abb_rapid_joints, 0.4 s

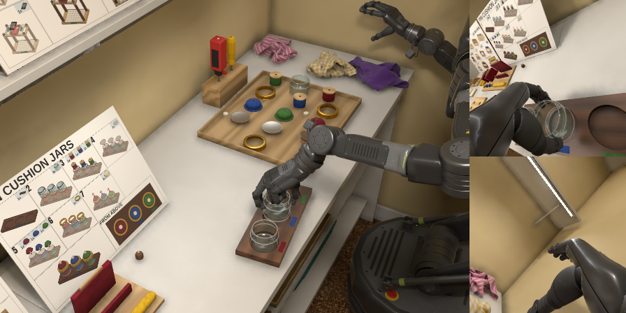R joints -19 10 16 141 3 -18 2, 410 -321 183, 89 -22 -41, 43 9 90, 96, tips 15 -12 123, 21 106 124, 4 106 125, -13 107 122, -28 104 102. L joints 98 98 -107 111 -126 55 -122, 391 546 75, 0 0 -100, -85 -53 0, 63, tips 14 -8 124, 24 -86 125, 6 -85 125, -10 -43 56, -22 -42 51. Torso joints 262. Base. Camera 43 1491 1025, 34 -70 -63, -90 -44 0
T_ROB_R: MoveAbsJ [-19.4,9.8,16.4,141.3,3.2,-18.1,2.3], vmax, fine, tool0;
T_ROB_R: g_MoveTo 96.0;
T_ROB_R: Set_thumb [14.9,-12.1,123.0];
T_ROB_R: Set_index [21.1,105.7,124.2];
T_ROB_R: Set_middle [4.0,106.4,125.3];
T_ROB_R: Set_ring [-12.5,106.7,121.6];
T_ROB_R: Set_little [-28.2,104.4,102.2];
T_ROB_L: MoveAbsJ [98.4,98.0,-106.9,110.6,-126.3,55.1,-122.0], vmax, fine, tool0;
T_ROB_L: g_MoveTo 62.8;
T_ROB_L: Set_thumb [14.4,-7.7,124.4];
T_ROB_L: Set_index [23.9,-85.5,125.2];
T_ROB_L: Set_middle [6.0,-85.3,125.2];
T_ROB_L: Set_ring [-10.2,-42.7,55.6];
T_ROB_L: Set_little [-21.9,-41.9,51.0];
Set_torso [262.1];
Set_base [0.0,0.0,0.0];

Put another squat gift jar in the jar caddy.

T_ROB_R: Set_thumb [14.9,-12.0,123.1];
T_ROB_R: Set_index [21.1,105.6,124.3];
T_ROB_R: Set_ring [-12.6,106.7,121.6];
T_ROB_L: MoveAbsJ [95.9,96.9,-109.2,109.6,-129.5,51.4,-118.5], vmax, fine, tool0;
T_ROB_L: g_MoveTo 48.0;
T_ROB_L: Set_thumb [15.2,-29.6,122.4];
T_ROB_L: Set_index [22.8,-74.0,124.5];
T_ROB_L: Set_middle [6.0,-73.7,123.3];
T_ROB_L: Set_ring [-10.4,-43.0,55.2];
T_ROB_L: Set_little [-21.1,-41.0,51.8];
